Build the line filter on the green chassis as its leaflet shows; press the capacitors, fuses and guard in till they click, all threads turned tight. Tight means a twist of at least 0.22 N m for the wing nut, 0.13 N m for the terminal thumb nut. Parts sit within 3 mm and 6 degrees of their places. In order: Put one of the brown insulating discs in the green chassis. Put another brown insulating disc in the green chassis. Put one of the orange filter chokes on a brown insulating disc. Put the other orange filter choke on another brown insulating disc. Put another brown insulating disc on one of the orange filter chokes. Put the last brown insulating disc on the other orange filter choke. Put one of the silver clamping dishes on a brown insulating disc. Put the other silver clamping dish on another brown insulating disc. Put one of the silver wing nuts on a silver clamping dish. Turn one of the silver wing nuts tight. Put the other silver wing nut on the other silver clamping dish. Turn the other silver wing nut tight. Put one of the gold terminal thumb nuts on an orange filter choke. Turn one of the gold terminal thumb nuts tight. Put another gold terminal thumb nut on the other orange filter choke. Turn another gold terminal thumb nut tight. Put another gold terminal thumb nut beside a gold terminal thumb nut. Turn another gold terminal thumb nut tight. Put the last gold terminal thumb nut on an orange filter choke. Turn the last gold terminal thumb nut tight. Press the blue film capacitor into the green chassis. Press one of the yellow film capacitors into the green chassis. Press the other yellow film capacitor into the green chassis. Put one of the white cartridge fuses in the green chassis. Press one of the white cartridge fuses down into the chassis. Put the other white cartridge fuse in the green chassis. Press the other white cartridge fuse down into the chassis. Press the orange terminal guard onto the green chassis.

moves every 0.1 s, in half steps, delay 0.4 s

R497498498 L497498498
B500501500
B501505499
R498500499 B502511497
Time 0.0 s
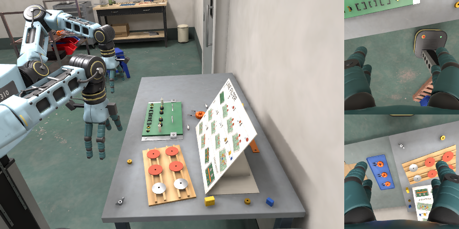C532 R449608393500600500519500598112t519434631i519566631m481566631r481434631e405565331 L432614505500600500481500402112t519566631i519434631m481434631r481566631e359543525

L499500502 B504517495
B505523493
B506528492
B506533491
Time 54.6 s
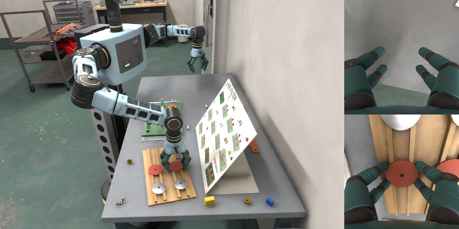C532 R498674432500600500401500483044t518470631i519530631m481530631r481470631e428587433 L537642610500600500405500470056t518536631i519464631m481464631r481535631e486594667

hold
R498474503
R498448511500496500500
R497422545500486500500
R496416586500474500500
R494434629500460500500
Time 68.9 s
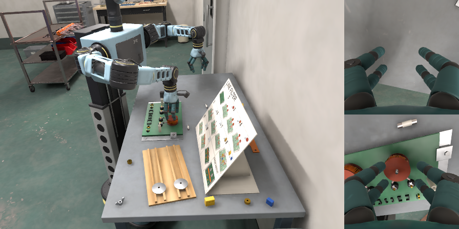C532 R496659506500600500473500404052t518466631i519534631m481534631r481466631e454580447 L537642611500600500405500470056t518536631i519464631m481464631r481535631e487594667

R510512329499556502500
R508514328499556502500
R508514328498556499500
R508514328498556499500
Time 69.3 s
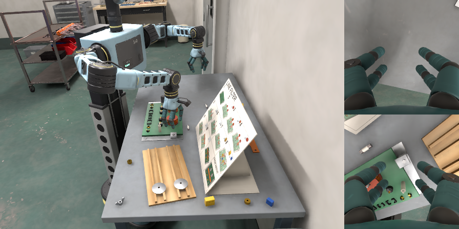C532 R498657479500600501445501416052t518466631i519534631m481534631r481466631e438579437 L537642610500600500405500470056t518536631i519464631m481464631r481535631e486594668

R508514328497556501500
R508514328497556501500
R509514331497556501500e513510505
R509514338497554498500
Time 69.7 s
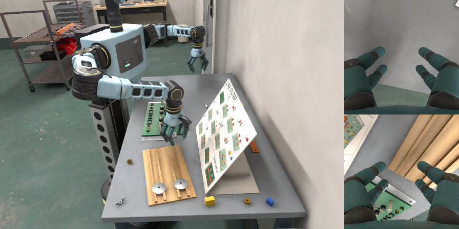C532 R500659450500600501421501439052t518466631i519534631m481534631r481466631e428581433 L537642611500600500405500470056t518536631i519464631m481464631r481535631e486594668

R507512365497546498500
R503510400496534500500
R499506442
hold
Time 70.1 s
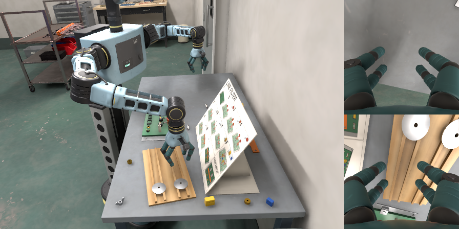C532 R502661422499600502405500468052t518466631i519534631m481534631r481466631e430584433 L537642610500600500405500470056t518536631i519464631m481464631r481535631e486594668

R500500493498502499500
hold
hold
hold
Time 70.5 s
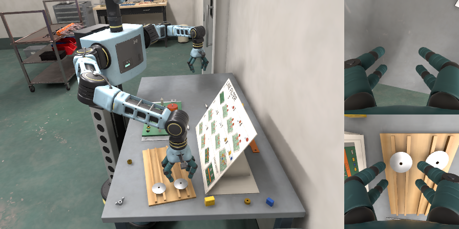C532 R502663409499600501402500482052t518466631i519534631m481534631r481466631e433586435 L537642610500600500405500470056t518536631i519464631m481464631r481535631e486594668

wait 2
R500514500
R500530500
R500548500
R497554501
R499546502
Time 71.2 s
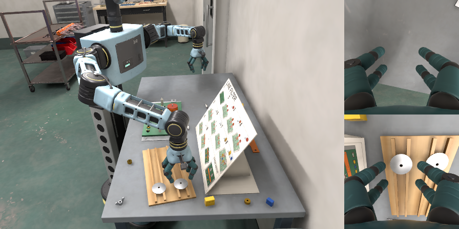C532 R502663409500600500402500483052t518466631i519534631m481534631r481466631e434586435 L537642610500600500405500470056t518536631i519464631m481464631r481535631e486594668

R497530501498500499500
R497516501
hold
hold
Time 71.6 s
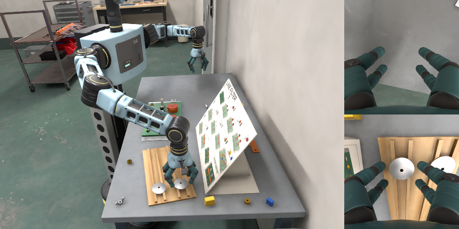C532 R503671408500600501402500483052t518466631i519534631m481534631r481466631e436590436 L537642610500600500405500470056t518536631i519464631m481464631r481535631e486594668

Rt500506500i500494500m500494500r500506500
Rt500512500i500488500m500488500r500512500
Rt500512500i500488500m500488500r500512500
Rt500501500i500497500m500497500r500503500
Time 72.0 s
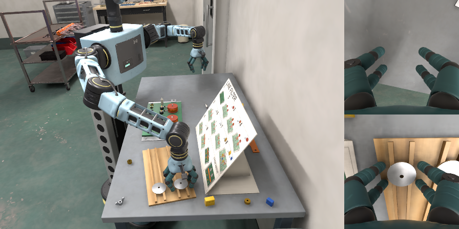C532 R503674408500600500402500483052t518466631i519534631m481534631r481466631e437591436 L537642610500600500405500470056t518536631i519464631m481464631r481535631e486594668

Rt500503499i500494498m500494498r500506498
Rt500505498i500491497m500491497r500509497
hold
Ri500492498m500492498r500508498
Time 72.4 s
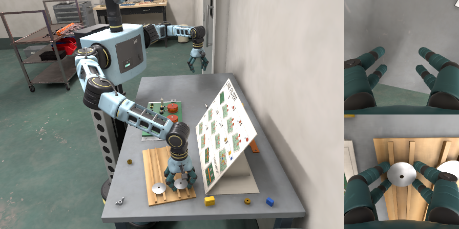C532 R503674408500600500402500483037t518474631i519527632m481527632r481474631e437591436 L537642610500600500405500470056t518536631i519464631m481464631r481535631e486594668

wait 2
R499472506500496500500
R498448520500488500500
R495432564500458500500
R491436611500428500500
R488454651500400500500
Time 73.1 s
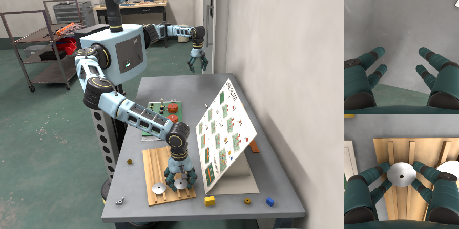C532 R503673409500600500402500482035t519474630i519526631m481526631r481474631e436591436 L537642610500600500405500470056t518536631i519464631m481464631r481535631e486594668

R489472670502388501500e480474495
R489488677502386501500e502480501
R488494678503388502500
R487494680503398502500
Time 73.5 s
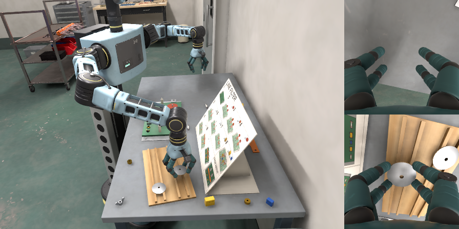C532 R502663424500600499413500450035t519475630i519525630m481526630r481475630e429584433 L537642610500600500405500470056t518536631i519464631m481464631r481535631e486594668

R487494680503406502500
R487494680502420501500
R487494680502432501500e576494533
R487494680502446501500e588494544 Le504504498
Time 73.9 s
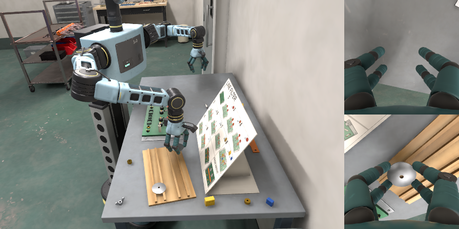C532 R501661453500600499462499408035t519475630i519525630m481526630r481475630e431581434 L537642610500600500405500470056t518536631i519464631m481464631r481535631e487594668

R487494680502458501500e595496556
R487496680502472501500e600504570
R487494680503484499500e603506586
R485494679
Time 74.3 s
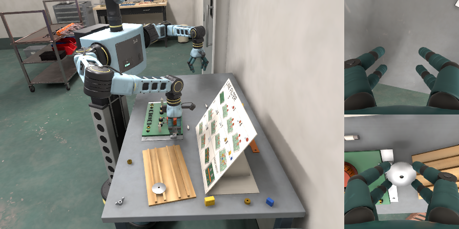C532 R499660484500600499503499400035t519475630i519525630m481526630r481475630e443580439 L537642610500600500405500470056t518536631i519464631m481464631r481535631e487593667

R486494677
R486498666
R487504648
R490512608
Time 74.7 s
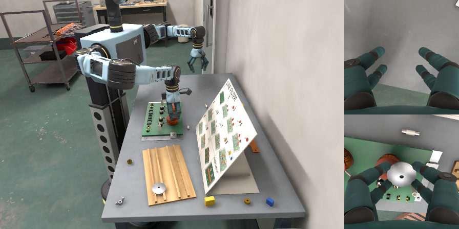C532 R498659514500600499516499401035t519475630i519525630m481526630r481475630e460581452 L537642611500600500405500470056t518536631i519464631m481464631r481535631e487595667

R493518568503500499500
R495516532
hold
hold
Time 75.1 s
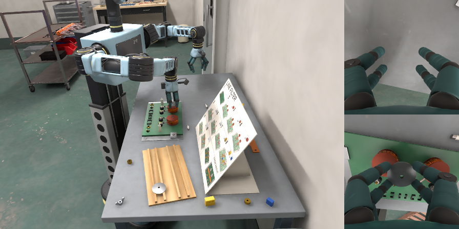C532 R496660540500600499516499401035t519475630i519525630m481526630r481475630e472584470 L537642611500600500405500470056t518536631i519464631m481464631r481535631e487594667

hold
hold
R496504500
R496508500
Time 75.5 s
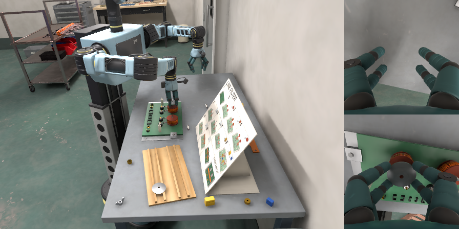C532 R496662544500600500516500401035t519475630i519525630m481526630r481475630e474585474 L537642610500600500405500470056t518536631i519464631m481464631r481535631e487594667

R497510498
R497510498
R497510498
R497510501
R497512501
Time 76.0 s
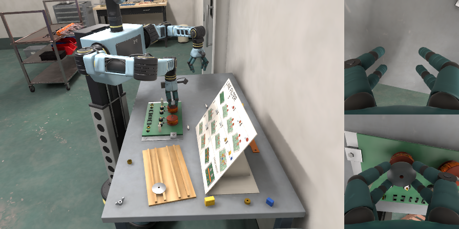C532 R496663544500600500516500401035t519475630i519525630m481526630r481475630e474586474 L537642611500600500405500470056t518536631i519464631m481464631r481535631e487595667

R497510501
R497508498
hold
hold
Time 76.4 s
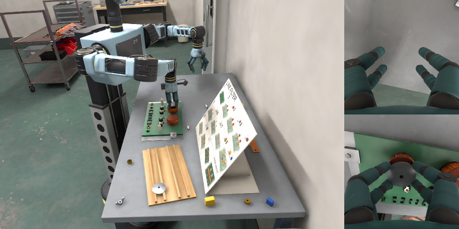C532 R496665544500600500516500401035t519475630i519525630m481526630r481475630e474587474 L537642611500600500405500470056t518536631i519464631m481464631r481535631e487595667

hold
Rt500502499i500497499m500496499r500504499
Rt499500500i500501500m500501500r500499500
Rt500498500i500502500m500502500r500498500
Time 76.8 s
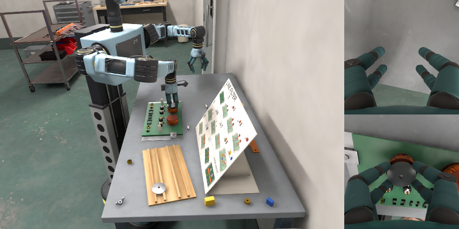C532 R496666544500600500516500401035t519474630i519525630m481526630r481474630e474587474 L537642611500600500405500470056t518536631i519464631m481464631r481535631e487594667

Rt500496500i500504500m500504500r500496500
Rt500494500i500506500m500506500r500494500
Rt500494501i500506501r500493501
Rt500497501r500495501
R497498501r500498500
R497488494500502500500t500499500m500502500r500499500
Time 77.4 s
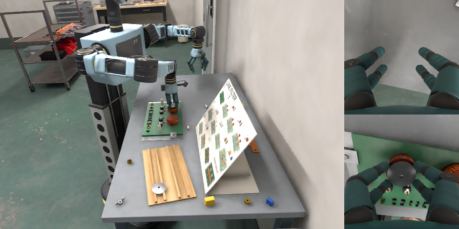C532 R495666544500600500516500401043t519470630i519529630m481530631r481471630e474587474 L537642611500600500405500470056t518536631i519464631m481464631r481535631e487595667

R497468482500506500500i500501500
R494458448500516500500
R489460401500532500500
R484474361500544500500
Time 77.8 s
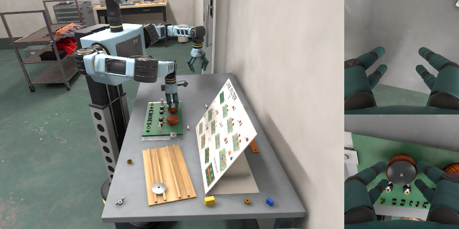C532 R495666544500600500516500401050t519467631i519533631m481533631r481466631e474587474 L537642611500600500405500470056t518536631i519464631m481464631r481535631e487595667

R481488338500552500500
R481498331499554502500
R480504328499554502500e389486397
R480506328499556502500e384488413
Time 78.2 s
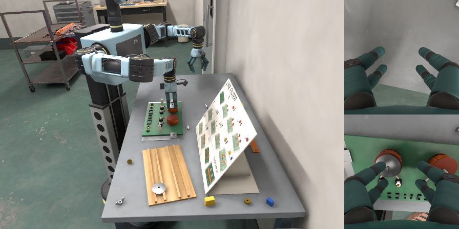C532 R494659530500600500501500400052t519466631i519534631m481534631r481466631e467583461 L537642611500600500405500470056t518536631i519464631m481464631r481535631e487595667

R480504328497556501500
R480504328497556501500
R481504327497554501500
R481506327499554502500
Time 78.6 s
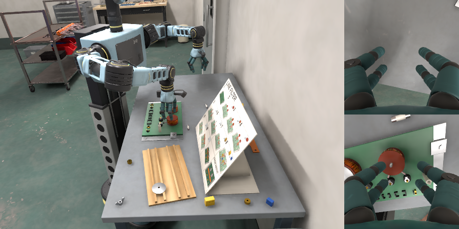C532 R492659501501600501469501405052t519466631i519534631m481534631r481466631e448580442 L537642611500600500405500470056t518536631i519464631m481464631r481535631e486595667

R481506327499556502500
R481506327497556501500e419502485
R480506328497556501500
R480506328497554501500
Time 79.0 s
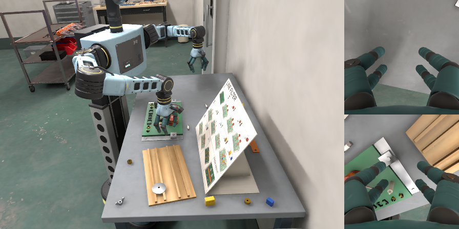C532 R489660472500600501441501419052t519466631i519534631m481534631r481466631e427581433 L537642611500600500405500470056t518536631i519464631m481464631r481535631e487595667

R478506327497556501500
R480506328497554501500
R480504328497554501500
R483504346497548501500
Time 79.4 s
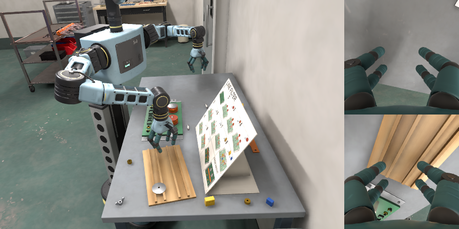C532 R486661444500600501418501443052t519466631i519534631m481534631r481466631e414582431 L537642610500600500405500470056t518536631i519464631m481464631r481535631e487595667

R484504377497540501500e517502503
R489504419497528501500
R493502457
hold
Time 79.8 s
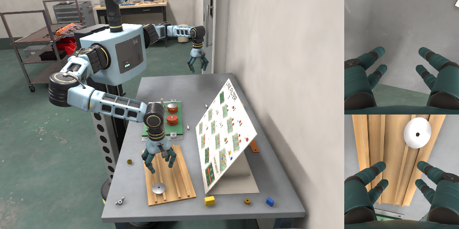C532 R483662415500600501404500471052t519466631i519534631m481534631r481466631e412584430 L537642610500600500405500470056t518536631i519464631m481464631r481535631e487595667

hold
R497500501498500499500
hold
hold
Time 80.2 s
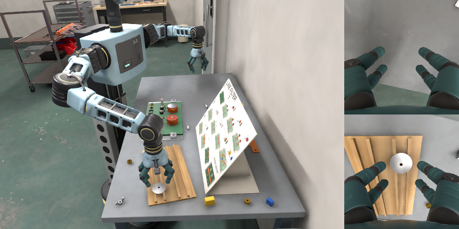C532 R482663404500600501402500483052t519466631i519534631m481534631r481466631e414584431 L537642610500600500405500470056t518536631i519464631m481464631r481535631e486595667

R500514500
R502530501
R502548501
R501552503
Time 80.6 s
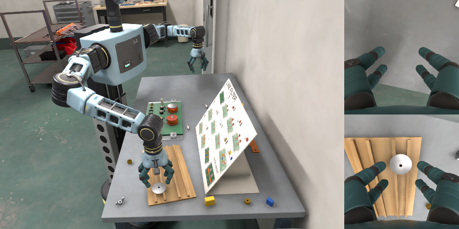C532 R482663404500600500402500483052t519466631i519534631m481534631r481466631e414584430 L537642610500600500405500470056t518536631i519464631m481464631r481535631e486595667

R499546502
R499532502
R497516501
hold
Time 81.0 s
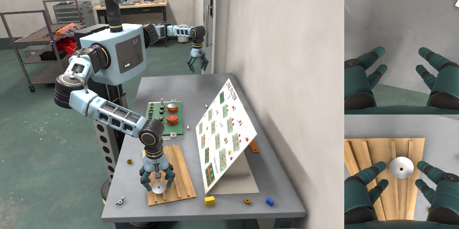C532 R482670404500600500401500483052t519466631i519534631m481534631r481466631e416586431 L537642610500600500405500470056t518536631i519464631m481464631r481535631e487595667

hold
Rt500506500i500494500m500494501r500506500
Rt500512500i500488500m500488501r500512500
Rt500512500i500488500m500488500r500512500
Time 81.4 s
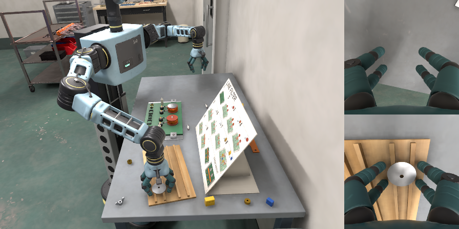C532 R482674404500600500402500483052t519466631i519534631m481534631r481466631e418588431 L537642610500600500405500470056t518536631i519464631m481464631r481535631e486595667

Rt500501499i500497499m500497499r500503499
Rt500502499i500493498m500494498r500505498
Rt500504498i500490497m500491497r500508497
Rt500505499i500491498
Ri500492498
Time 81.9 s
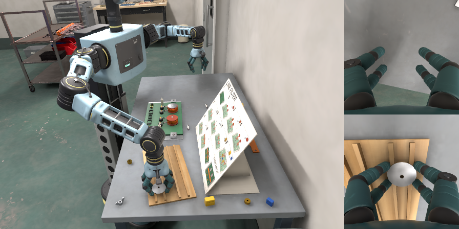C532 R482674404500600500402500483038t519473631i519527631m481528631r481473631e417588431 L537642610500600500405500470056t518536631i519464631m481464631r481535631e486595667

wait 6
R500474507500498500500
R502452517500494500500
R506434557500482500500m500493499
R510436598500470500500
R513452635500458500500e484476500
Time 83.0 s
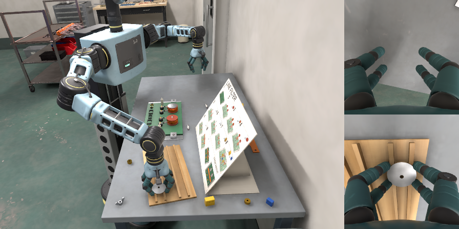C532 R482674404500600500402500483036t519474630i519526631m481526631r481474631e417587431 L537642610500600500405500470056t518536631i519464631m481464631r481535631e486595667

R516470655500452500500
R516484662502448501500
R517490665502448501500
R516492667502446501500
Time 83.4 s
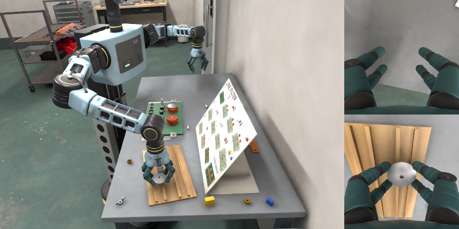C532 R484664415500600500404500472035t519475630i519526631m481526631r481475630e412583430 L537642610500600500405500470056t518536631i519464631m481464631r481535631e486594667

R516494667502446501500e562490509
R516494667502446501500e581488515
R516494667503448502500e592488521
R515494669503448502500
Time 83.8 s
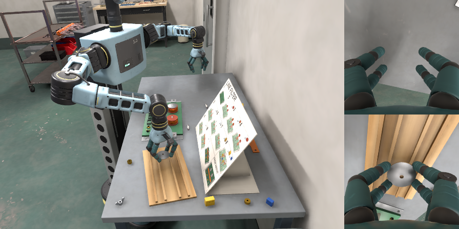C532 R487661442500600499417500445035t519475630i519526631m481526631r481475630e416582431 L537642610500600500405500470056t518536631i519464631m481464631r481535631e487594667

R515494669502448501500
R516494667503446499500
R515494664503448499500
R513498651503452499500
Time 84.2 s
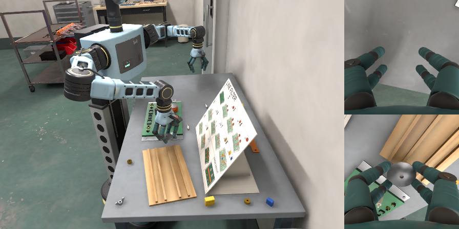C532 R490660470500600499438499422035t519475630i519526631m481526631r481475630e431580434 L537642610500600500405500470056t518536631i519464631m481464631r481535631e487595667

R511504632503458499500e593504571
R508512593503470499500
R504518556503482499500
R499516525503492499500
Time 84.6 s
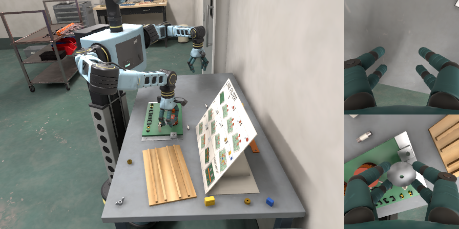C532 R494659498500600499464499407035t519475630i519526631m481526631r481475630e450580444 L537642611500600500405500470056t518536631i519464631m481464631r481535631e487595667

hold
R496502502
hold
R497500501
